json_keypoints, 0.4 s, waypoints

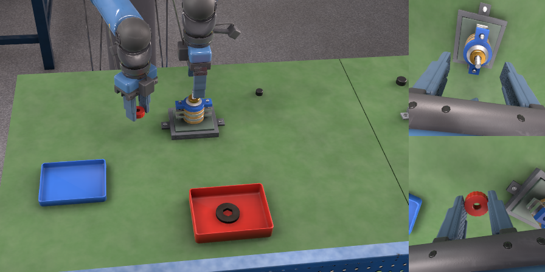R 406 -293 87, 0 0 -100, -19 98 0, 33. L 449 -148 140, 0 -1 -100, 89 -47 0, 74. Base. Camera 1344 -830 1059, -56 45 -70, 60 80 4
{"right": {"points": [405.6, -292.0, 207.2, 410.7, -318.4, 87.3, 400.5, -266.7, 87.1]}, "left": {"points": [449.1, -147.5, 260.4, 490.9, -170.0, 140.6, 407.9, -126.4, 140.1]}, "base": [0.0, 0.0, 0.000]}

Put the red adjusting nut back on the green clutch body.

{"right": {"points": [418.9, -252.6, 244.0, 427.6, -258.0, 124.0, 410.6, -247.4, 124.0]}, "left": {"points": [444.5, -80.4, 262.1, 490.9, -79.0, 141.9, 397.2, -82.2, 142.3]}, "base": [0.1, 0.0, 0.000]}
